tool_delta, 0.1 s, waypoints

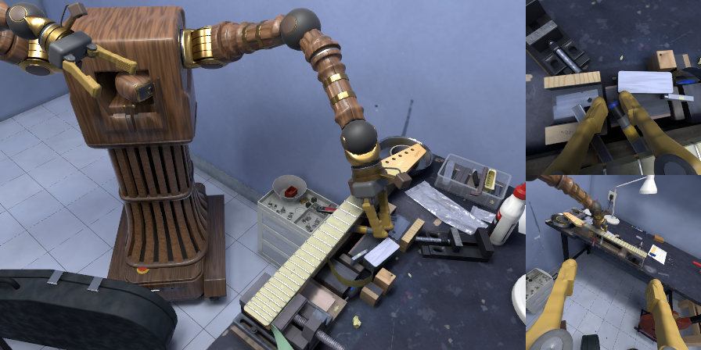R -300 406 750, 84 41 -36, -37 -6 -93, 100. L 266 679 590, 31 83 -46, -59 -21 -78, 20. Camera 731, 0 67 75, 100 -1 0

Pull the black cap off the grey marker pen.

R501500500500500500500 L500495502493498485501
